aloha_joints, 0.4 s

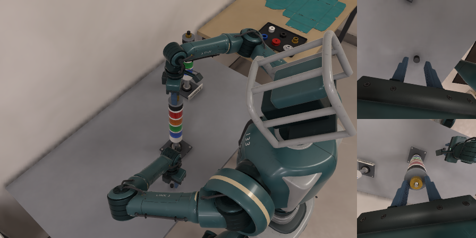R joints 96 18 -82 87 -85 101 -142, 470 -38 364, 0 0 -100, -53 85 0, 37. L joints 73 32 -114 105 -116 63 3, 361 117 38, 0 0 -100, -98 -17 0, 38. Torso joints 443. Base. Camera -38 552 1239, 39 -47 -79, -77 -64 0
[1.266, 0.558, -1.990, 1.834, -2.018, 1.102, 0.044, 0.34, 1.682, 0.318, -1.425, 1.517, -1.475, 1.757, -2.480, 0.34, 0.443, 0.000, 0.000, 0.000]

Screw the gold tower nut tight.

[1.266, 0.558, -1.990, 1.835, -2.018, 1.102, 0.044, 0.34, 1.682, 0.318, -1.425, 1.517, -1.475, 1.757, -2.475, 0.16, 0.443, 0.000, 0.000, 0.000]
